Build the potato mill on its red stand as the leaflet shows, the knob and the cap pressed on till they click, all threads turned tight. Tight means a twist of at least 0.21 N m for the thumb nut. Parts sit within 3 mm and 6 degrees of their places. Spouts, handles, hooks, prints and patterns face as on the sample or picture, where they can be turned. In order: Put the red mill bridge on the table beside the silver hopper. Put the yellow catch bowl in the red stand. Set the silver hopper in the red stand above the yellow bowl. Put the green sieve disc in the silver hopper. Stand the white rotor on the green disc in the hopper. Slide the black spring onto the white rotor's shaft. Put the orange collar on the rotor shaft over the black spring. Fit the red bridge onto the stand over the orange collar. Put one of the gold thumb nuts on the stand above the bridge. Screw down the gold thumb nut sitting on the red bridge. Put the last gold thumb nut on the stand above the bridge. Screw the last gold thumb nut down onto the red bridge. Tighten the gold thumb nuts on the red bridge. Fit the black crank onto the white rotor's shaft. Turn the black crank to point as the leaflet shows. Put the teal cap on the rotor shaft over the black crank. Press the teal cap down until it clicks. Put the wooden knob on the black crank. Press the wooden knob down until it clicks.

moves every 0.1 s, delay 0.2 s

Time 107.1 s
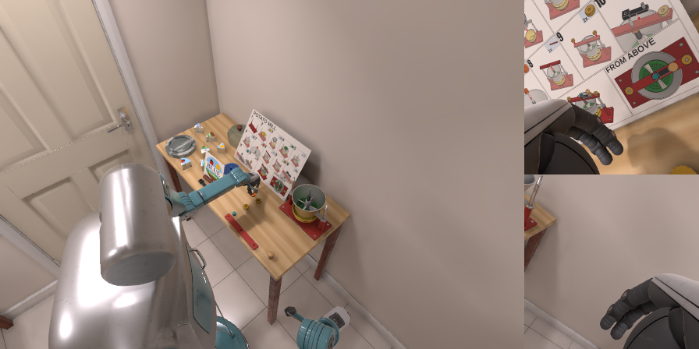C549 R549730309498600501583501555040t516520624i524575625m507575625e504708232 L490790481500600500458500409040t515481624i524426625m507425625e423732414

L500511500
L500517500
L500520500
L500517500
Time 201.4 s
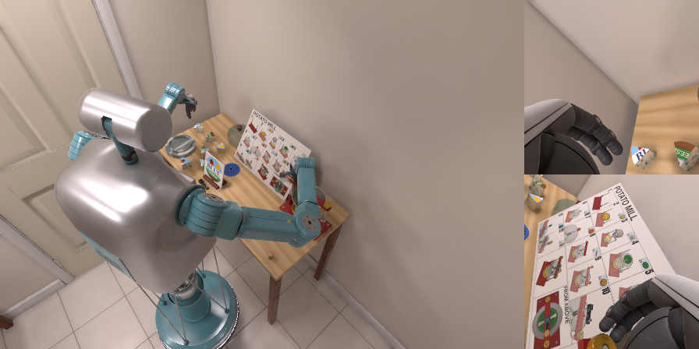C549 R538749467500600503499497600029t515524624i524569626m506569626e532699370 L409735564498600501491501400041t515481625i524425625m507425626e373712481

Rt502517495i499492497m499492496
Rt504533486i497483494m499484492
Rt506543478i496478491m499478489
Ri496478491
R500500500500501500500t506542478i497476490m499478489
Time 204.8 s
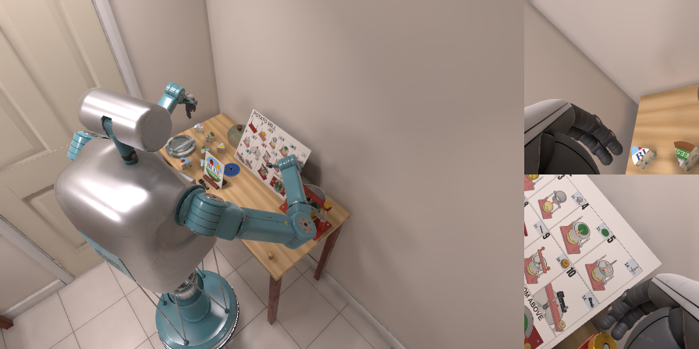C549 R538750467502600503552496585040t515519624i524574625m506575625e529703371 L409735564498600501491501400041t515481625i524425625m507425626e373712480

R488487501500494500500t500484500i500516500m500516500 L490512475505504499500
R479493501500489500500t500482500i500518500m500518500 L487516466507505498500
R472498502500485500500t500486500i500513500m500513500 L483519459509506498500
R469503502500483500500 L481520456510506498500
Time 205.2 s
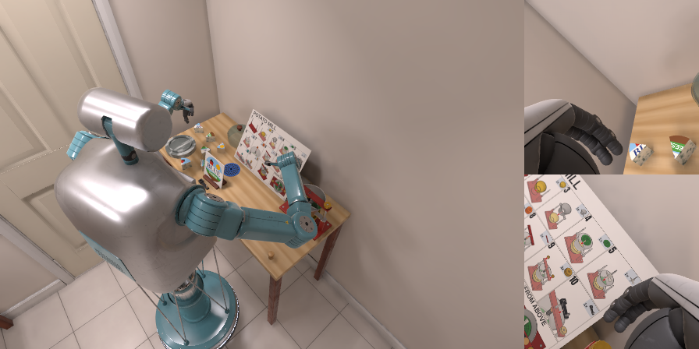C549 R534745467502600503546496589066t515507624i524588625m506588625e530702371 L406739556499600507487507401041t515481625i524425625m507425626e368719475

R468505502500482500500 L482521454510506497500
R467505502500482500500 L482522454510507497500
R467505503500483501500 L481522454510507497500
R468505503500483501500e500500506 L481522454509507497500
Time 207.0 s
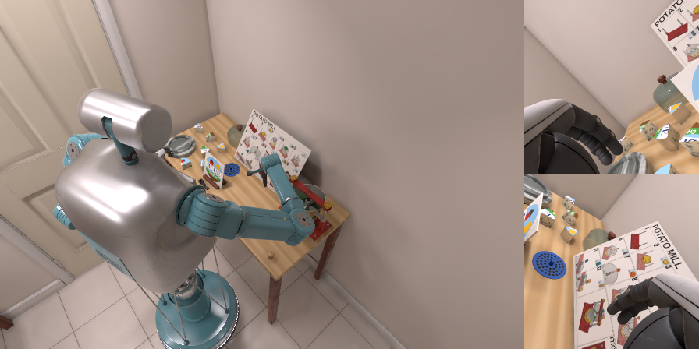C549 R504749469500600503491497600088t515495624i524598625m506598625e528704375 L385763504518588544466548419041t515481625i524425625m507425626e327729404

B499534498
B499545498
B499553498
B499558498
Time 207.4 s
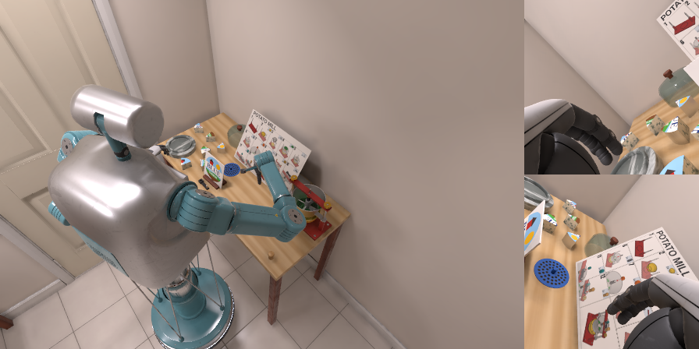C549 R495749474500600503491497600088t515495624i524598625m506598625e521704378 L377763509518588544466548419041t515481625i524425625m507425626e320729408

B499559497
B499556497
B499550498
L501500499 B499541498
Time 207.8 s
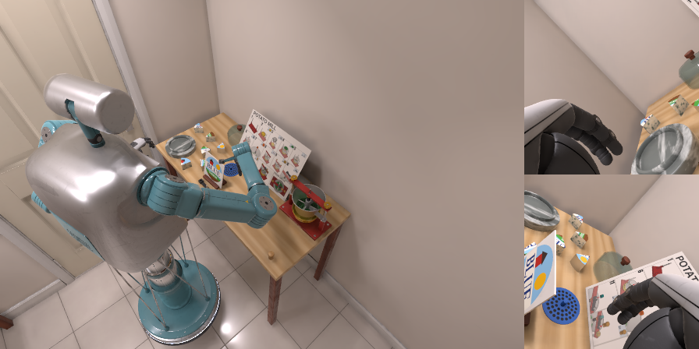C549 R473749487500600503492497600088t515495624i524598625m506598625e499704390 L355763523519588544466548419041t515481625i524425625m507425626e298729422

B500529499
B500516499
hold
hold
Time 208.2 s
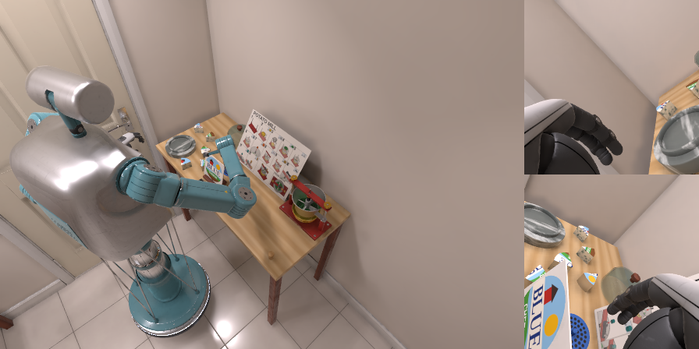C549 R459749495500600503493497600088t515495624i524598625m506598625e483704400 L341763532519588544465548419041t515481625i524425625m507425626e282729432

hold
hold
hold
hold
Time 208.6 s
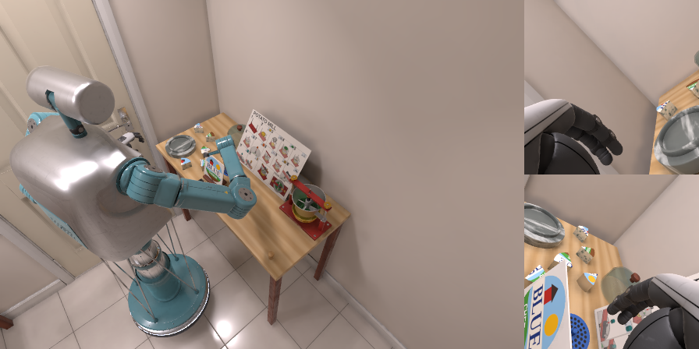C549 R460749495500600503493497600087t515495624i524598625m506598625e482704400 L341763531519588544465548419041t515481625i524425625m507425626e281729432

hold
R494497500500498500500
R486495501500495500500
R477493502500491500500
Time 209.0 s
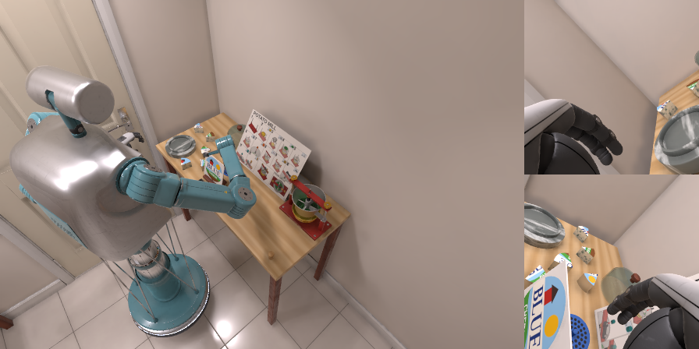C549 R459749495500600503492497600087t515495624i524598625m506598625e482704400 L341763532519588544465548419041t515481625i524425625m507425626e281729432

R472494503500488500500
R468504503500486500500
R467517502500484500500
R470530502499484500500
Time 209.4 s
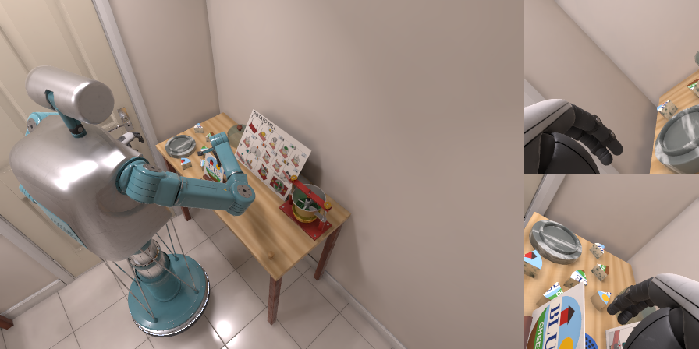C549 R449747496500600503478497597088t515495624i524598625m506598625e481704403 L341763532519588544465548419041t515481625i524425625m507425626e281729433

R474539502499485500500
R478543502500487500500
R481544502501488501500
R483545501500488501500
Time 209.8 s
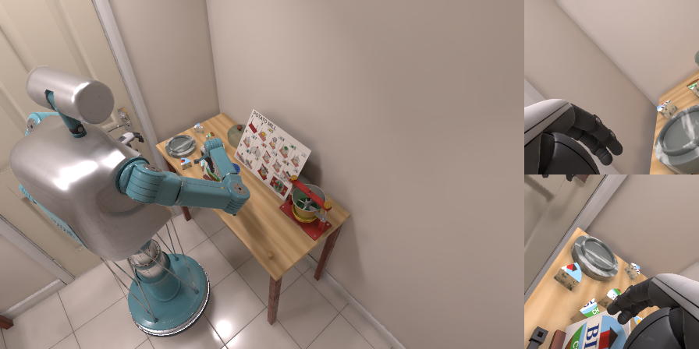C549 R436761497499600502456498590088t515495624i524598625m506598625e476709408 L341763532519588544465548419041t515481625i524425625m507425626e281729433

R484543501500488500500
R486538501500490500500
R489531501500492500500
R492522501501494500500
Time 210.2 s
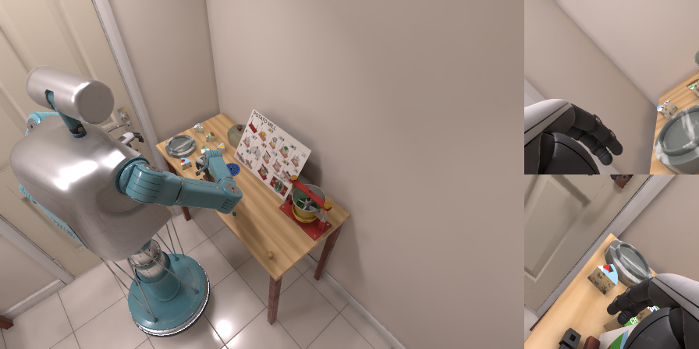C549 R429780497498600502441498580087t515495624i524598625m506598625e469715412 L341763532519588544465548419041t515481625i524425625m507425626e281729433

R494514500501496500500
R497507499
hold
hold
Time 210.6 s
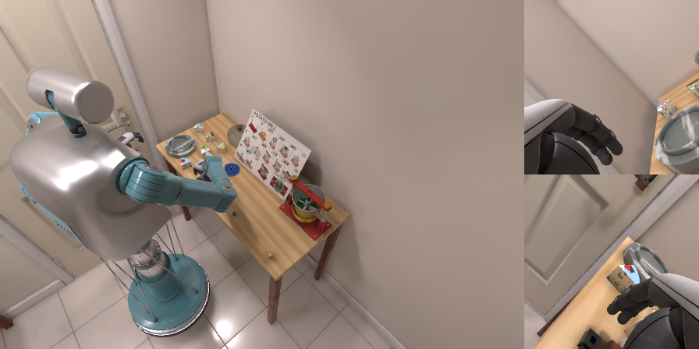C549 R425788498498600502434497575087t515495624i524598625m506598625e464718416 L341763532519588544465548419041t515481625i524425625m507425626e281729433

hold
hold
hold
R501500501
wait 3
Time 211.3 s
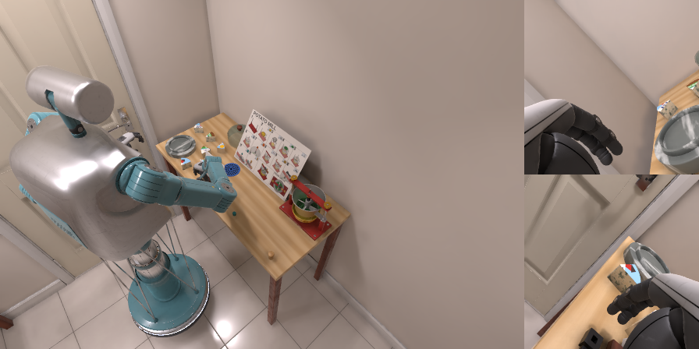C549 R426788498498600502435497576087t515495624i524598625m506598625e464718416 L341763532519588544465548419041t515481625i524425625m507425626e281729433

R500506500
R500512500
R500518500499500499500
R500521500
R500518500500500500500
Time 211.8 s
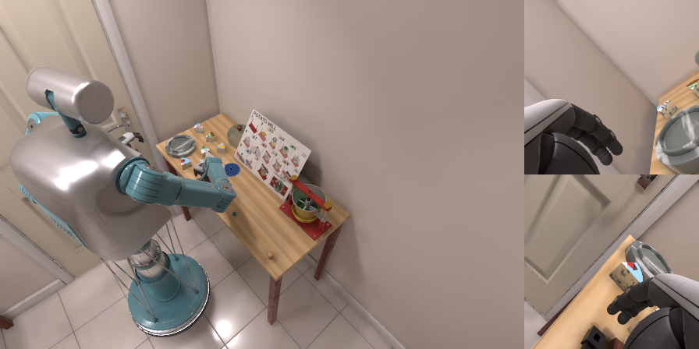C549 R426791498498600502435497576087t515495624i524598625m506598625e463719416 L341763532519588544465548419041t515481625i524425625m507425626e281729433

R500512499
hold
hold
R500500501
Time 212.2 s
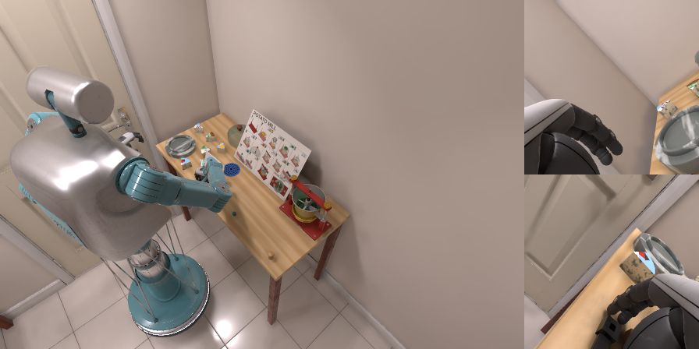C549 R426798498499600502435498576087t515495624i524598625m506598625e459721418 L341763532519588544465548419041t515481625i524425625m507425626e281729433

hold
hold
Rt500503500i500497500m500497500
Rt500505500i500492500m500495500
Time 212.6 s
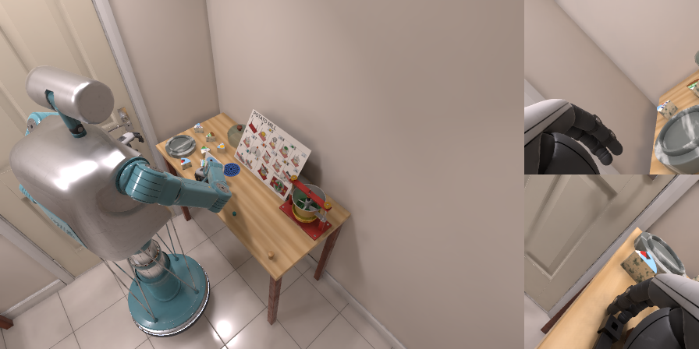C549 R426799498499600502435498576087t515495624i524598625m506598625e458721418 L341763532519588544465548419041t515481625i524425625m507425626e281729433

Rt500505500i500495500m500494500
Rt500505500i500496500m500495500
Rt500505500i500496500m500495500
Rt500503500i500498500m500499500
Rt500507501i499497500m500497500
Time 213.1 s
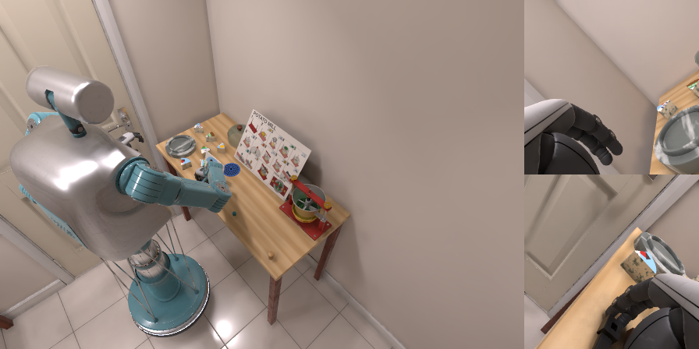C549 R426799498499600502435498576075t515502624i524591625m506591625e458721418 L341763532519588544465548419041t515481625i524425625m507425626e281729433

Rt501512501i499495501m500495500
Rt501513501
Ri500493500m500494500
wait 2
R500493499t500512500
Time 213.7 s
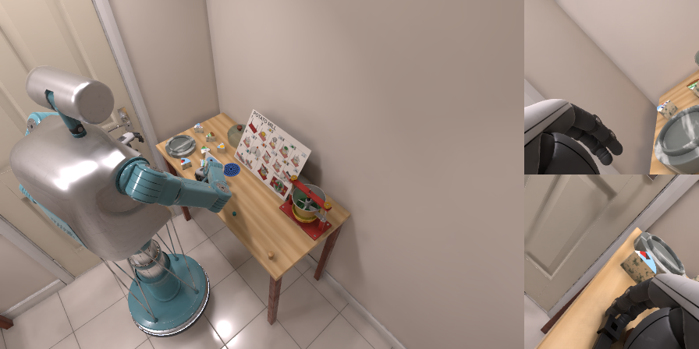C549 R426799498499600502435498576072t515503625i524591626m506591625e458721418 L341763532519588544465548419041t515481625i524425625m507425626e281729433

R500485498e511493497
R503475497500502500500
R507467495500504500500
R515459493500507500500
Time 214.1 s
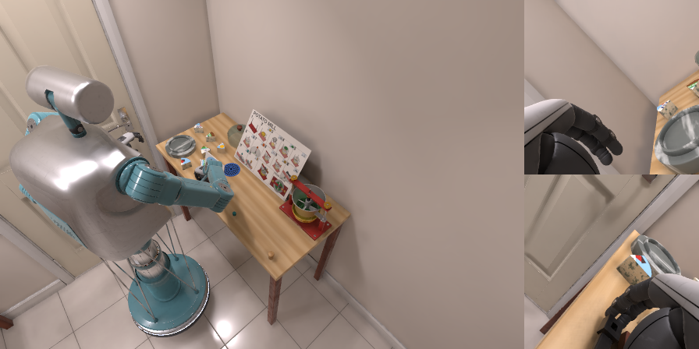C549 R426794497499600502435498576072t515503625i524590625m506591625e461720417 L341763532519588544465548419041t515481625i524425625m507425626e281729433

R521455491500510500500
R523453490499512500500
R524453489499512501500
R526454489500512501500
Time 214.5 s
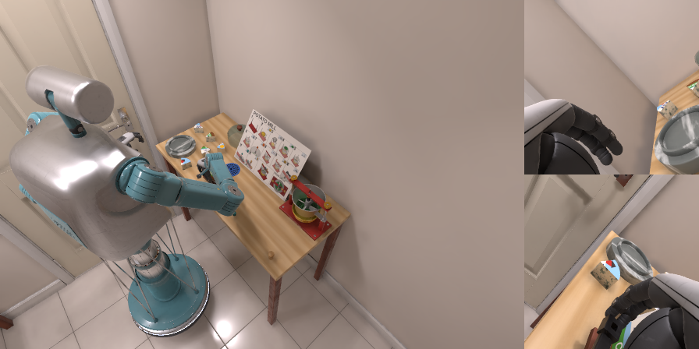C549 R433776494499600502445498583072t515503625i524590625m506591625e471714410 L341763532519588544465548419041t515481625i524425625m507425626e281729433

R529456488500513500500
R533460486499514500500
R536464485499515500500
R540470483500516500500
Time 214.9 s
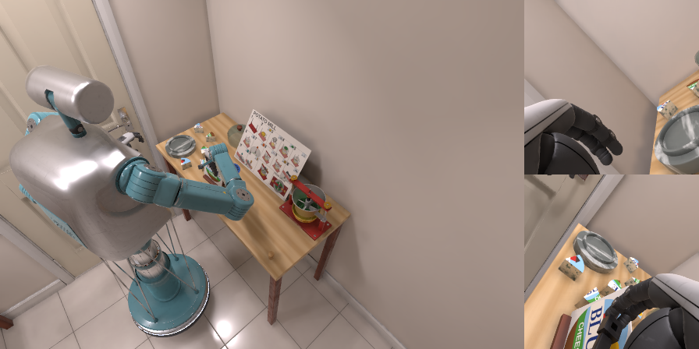C549 R445756489499600502462498592072t515503625i524590625m506591625e480707400 L341763532519588544465548419041t515481625i524425625m507425626e281729433

R544476481500516500500
R547483480499517501500
R548488480499517501500
R549493479500517500500
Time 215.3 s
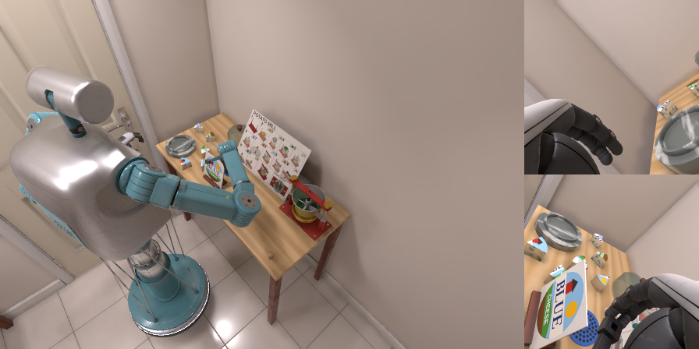C549 R463744481499600502485498599072t515503625i524590625m506591625e486698388 L341763532519588544465548419041t515481625i524425625m507425626e281729433

R550496479500517500500e505480474
R550498479500516500500
R550498479500516500500
R549499479499517500500
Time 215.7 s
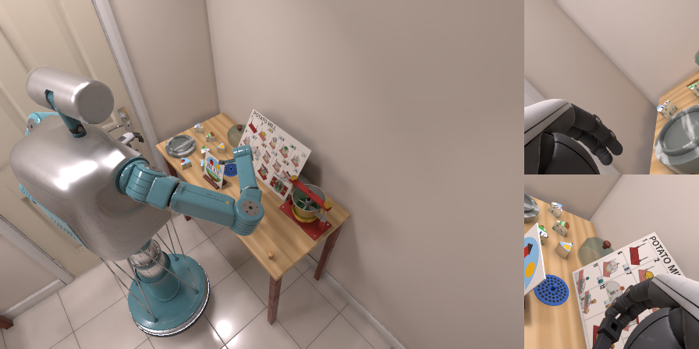C549 R484741472499600502511498599072t515503625i524590625m506591625e489690376 L341763532519588544465548419041t515481625i524425625m507425626e281729433

R550499479499517500500
R550498479500516499500
R550498479500516499500
R549499478500517500500
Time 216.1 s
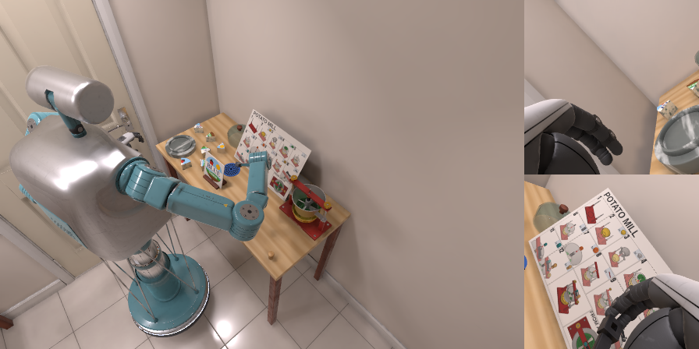C549 R506740463499600502536499593072t515503625i524590625m506591625e489684368 L341763532519588544465548419041t515481625i524425625m507425626e281729433

R549499479500517500500
R550498479500517500500
R549498479500516500500
R544498481499515500500
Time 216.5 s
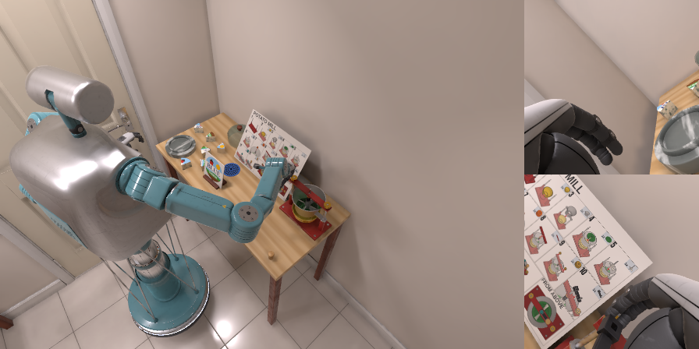C549 R528740453499600502558499582072t515503625i524590625m506591625e489681365 L341763532519588544465548419041t515481625i524425625m507425626e281729433

R537499484499513500500
R527499489500509499500
R517499493500505499500
R508500497500503499500
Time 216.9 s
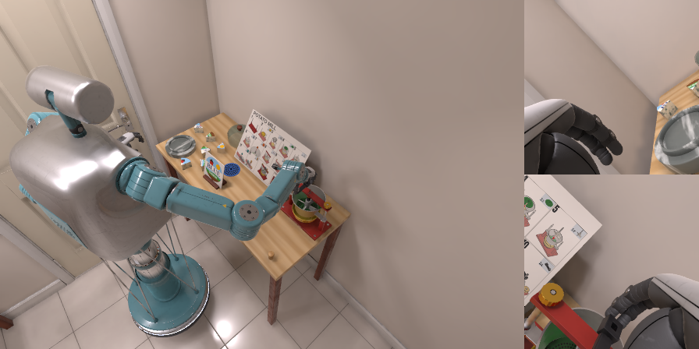C549 R546739445499600502574500568072t515503625i524590625m506591625e490682367 L341763532519588544465548419041t515481625i524425625m507425626e281729433

R502500499
R500500500
hold
hold
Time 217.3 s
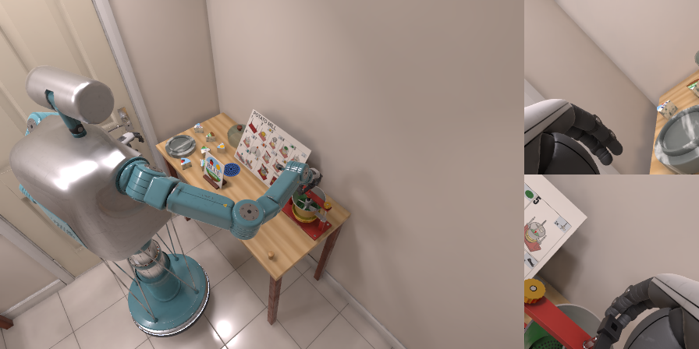C549 R549739444500600502576499565072t515503625i524590625m506591625e490682368 L341763532519588544465548419041t515481625i524425625m507425626e281729433

hold
R499501500
R499504500499500500500
R499505500499501500500
R499505501
R499506501
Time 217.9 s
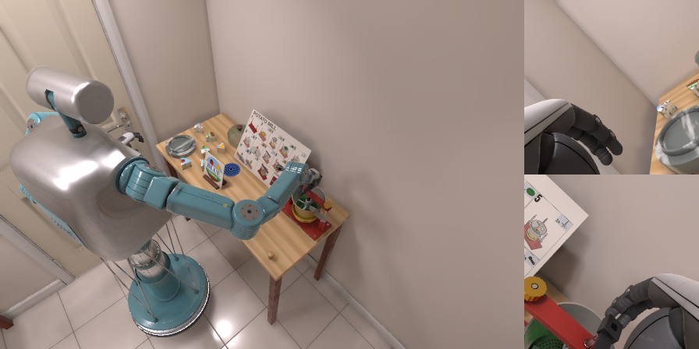C549 R549740444500600501576499565072t515503625i524590625m506591625e490682368 L341763532519588544465548419041t515481625i524425625m507425626e281729433

R500506500
R500506500
R500505500
R500505500
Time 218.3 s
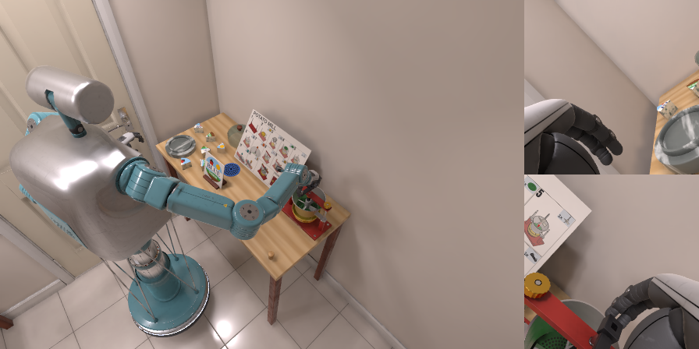C549 R549742444500600501577499564072t515503625i524590625m506591625e490683369 L341763532519588544465548419041t515481625i524425625m507425626e281729433

R500506500
R500506500
R500506499
R500506499
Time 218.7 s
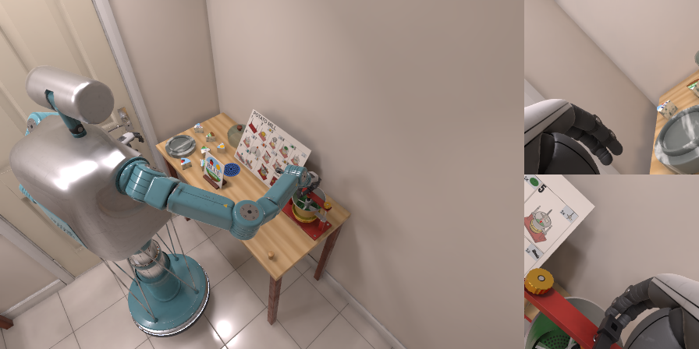C549 R549745444500600501577499564072t515503625i524590625m506591625e489684369 L341763532519588544465548419041t515481625i524425625m507425626e281729433

R500506500
R500505501
R500505501
R500506500
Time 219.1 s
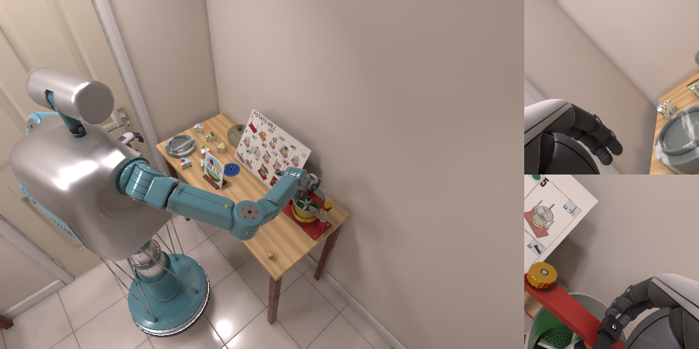C549 R549748444500600501577499564072t515503625i524590625m506591625e489685369 L341763532519588544465548419041t515481625i524425625m507425626e281729433

R500505500
hold
hold
Rt501510500i500495500
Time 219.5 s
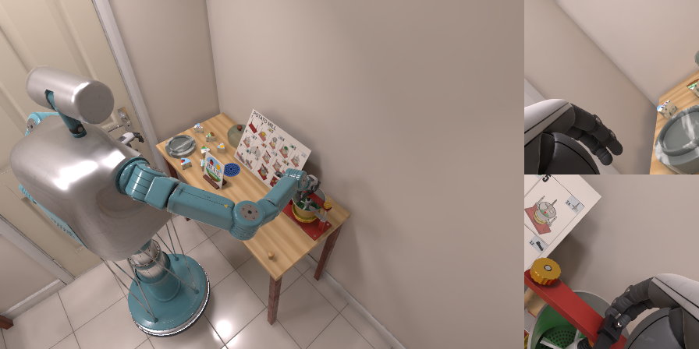C549 R549750444500600501577499564072t515503625i524590625m506590625e489686370 L341763532519588544465548419041t515481625i524425625m507425626e281729433

Rt500504500i500498500m500498500
Rt500499500i500501500m500501500
Rt500499500i500501500
Rt500498500i500502500m500502500
Rt500498500i500502500m500503500
Rt500496500i500504500m500504500
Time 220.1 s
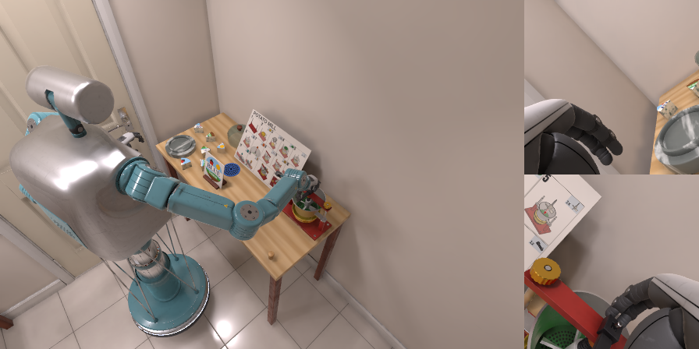C549 R549750444500600501577499564075t515501624i524591625m506591625e489686370 L341763532519588544465548419041t515481625i524425625m507425626e281729433

Rt500498500i500505500m500504500
Rt500498500
hold
hold
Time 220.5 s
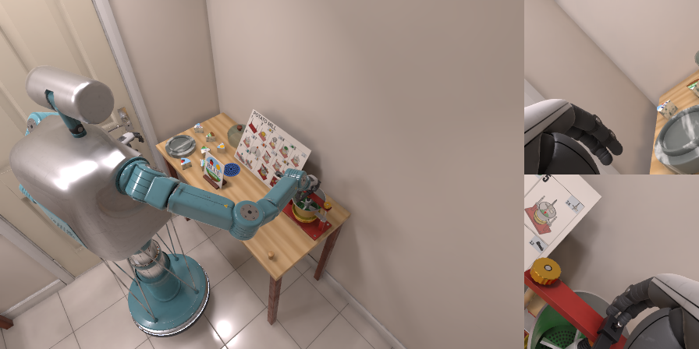C549 R549750444500600501577499564083t515497624i524595625m506595625e489686370 L341763532519588544465548419041t515481625i524425625m507425626e281729433

hold
R500499500
R500498500
hold
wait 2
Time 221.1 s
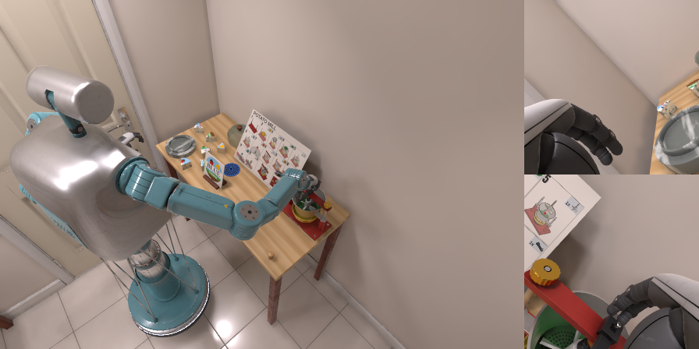C549 R549749444500600501577499564085t515497624i524597625m506596625e489686370 L341763532519588544465548419041t515481625i524425625m507425626e281729433

R500492500
R500484500500500499500e502490496
R500479503503500496500
R499480507506500493500
R498485510509501489500
